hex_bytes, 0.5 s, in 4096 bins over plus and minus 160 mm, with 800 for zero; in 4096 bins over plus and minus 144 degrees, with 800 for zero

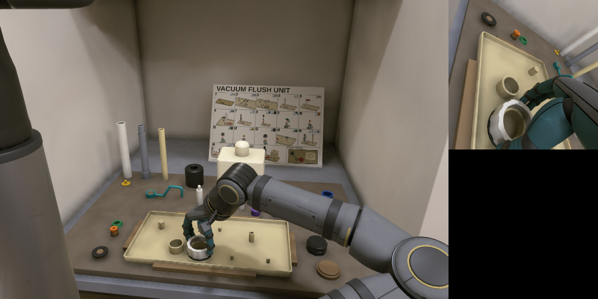R -57 488 593, 0 100 -1, -69 1 72, 59, tips 13 4 105, 18 75 105, 3 75 105. Base. Camera 541, 0 40 92, 100 0 0

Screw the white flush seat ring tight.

7FD8078008038038048CC81397D7AA7F47147D980678A7E8800800800
